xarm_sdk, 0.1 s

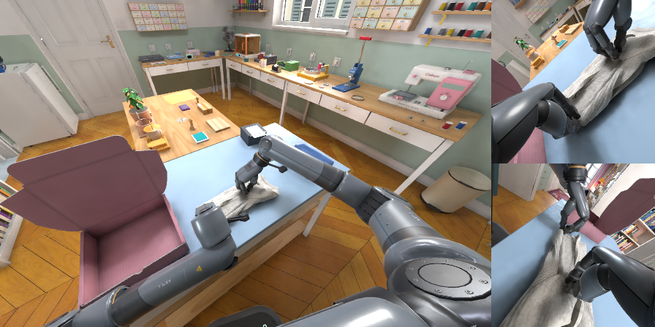R 539 -129 33, 0 4 -100, -15 99 4, 0, tips 16 39 124, 24 53 125, 6 50 124, -13 50 121. L 426 19 26, -2 1 -100, -98 -21 1, 0, tips 16 -38 124, 24 -53 125, 6 -53 124, -13 -51 121. Base. Head -14 43. Camera 131 -21 579, 71 -18 -68, -25 -97 0
right.set_servo_cartesian([539.4, -129.3, 32.6, 177.9, 0.2, -171.4])
right.set_gripper_position(0)
right.move_thumb(16.3, 39.0, 123.7)
right.move_index(23.9, 52.6, 125.5)
right.move_middle(5.6, 49.9, 124.4)
right.move_ring(-12.9, 50.5, 121.0)
left.set_servo_cartesian([425.9, 19.2, 26.4, 179.2, 0.6, -78.0])
left.set_gripper_position(0)
left.move_thumb(15.7, -38.2, 123.9)
left.move_index(23.9, -52.6, 125.4)
left.move_middle(5.6, -53.0, 124.5)
left.move_ring(-12.9, -50.6, 121.2)
base.move(0.0, 0.0, 0.0)
head.move(-14.3, 43.0)

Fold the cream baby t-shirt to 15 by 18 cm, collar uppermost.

right.set_servo_cartesian([539.4, -129.2, 32.7, 177.9, 0.2, -171.4])
right.set_gripper_position(194)
right.move_thumb(16.9, 25.4, 123.2)
right.move_index(25.5, 68.4, 124.4)
right.move_middle(5.6, 66.0, 124.6)
right.move_ring(-14.4, 64.9, 121.5)
left.set_servo_cartesian([425.9, 19.3, 26.3, 179.2, 0.6, -78.0])
left.set_gripper_position(186)
left.move_thumb(16.7, -26.7, 123.8)
left.move_index(25.5, -68.2, 125.3)
left.move_middle(5.6, -67.3, 124.4)
left.move_ring(-13.9, -64.0, 121.8)
head.move(-14.2, 42.9)
